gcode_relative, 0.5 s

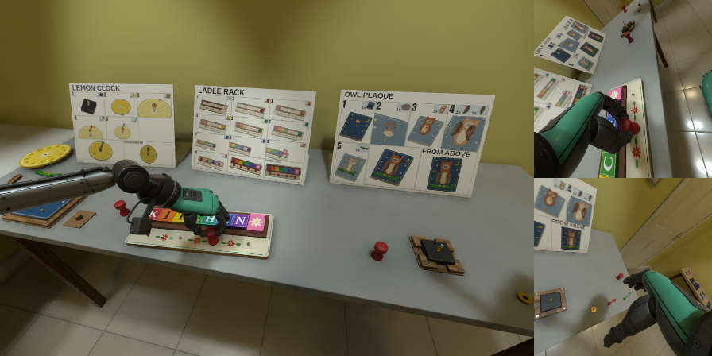R 421 -412 270, -1 0 -100, 69 -72 -1, 96, tips 15 -12 123, 21 106 124, 4 106 125, -13 107 122, -28 104 102. L 443 231 60, 4 3 -100, -48 88 1, 19, tips 16 -31 123, 23 -65 124, 6 -64 124, -10 -42 56, -22 -41 51. Base. Head 11 32. Camera 148 17 494, 76 17 -63, 20 -98 -3

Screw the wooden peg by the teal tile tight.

T2 G91 G1 X-1.0 Y-2.4 Z-0.2 A0.5 B1.9 C-55.3 S4.2
T2 M100 (thumb) -0.5 2.3 1.2
T2 M100 (index) 0.3 -1.3 0.5
T2 M100 (middle) 0.0 -0.9 0.1
